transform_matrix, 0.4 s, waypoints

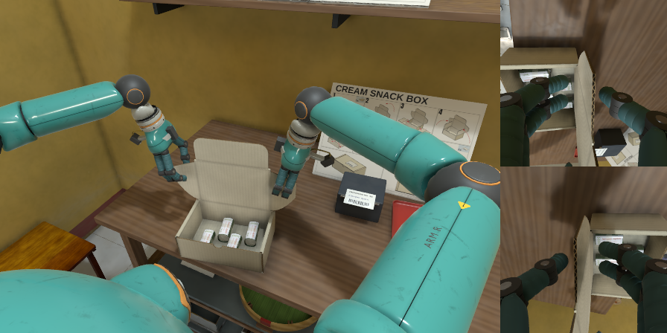R 561 -128 176, 14 26 -96, -99 0 -15, 32, tips 0 -25 145, 12 23 146, -12 24 146. L 560 132 178, 14 -26 -96, 99 0 15, 32, tips 0 25 145, 12 -24 146, -12 -24 146. Base. Camera -38 -223 676, 77 22 -59, 25 -97 -4
right matrix: 0.038 -0.989 0.142 0.561 -0.967 -0.001 0.256 -0.128 -0.253 -0.147 -0.956 0.176; gripper: 0.032; thumb: 0.000 -0.025 0.145; index: 0.012 0.023 0.146; middle: -0.012 0.024 0.146
left matrix: 0.038 0.989 0.142 0.560 0.966 0.000 -0.259 0.132 -0.256 0.147 -0.956 0.178; gripper: 0.032; thumb: 0.000 0.025 0.145; index: 0.012 -0.024 0.146; middle: -0.012 -0.024 0.146
base: 0.000 0.000 0.000

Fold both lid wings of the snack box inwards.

right gripper: 0.023; thumb: 0.000 -0.021 0.145; index: 0.012 0.019 0.146; middle: -0.012 0.019 0.146
left matrix: 0.031 0.991 0.132 0.561 0.968 0.004 -0.251 0.132 -0.249 0.136 -0.959 0.177; gripper: 0.023; thumb: 0.000 0.021 0.145; index: 0.012 -0.020 0.146; middle: -0.012 -0.020 0.146
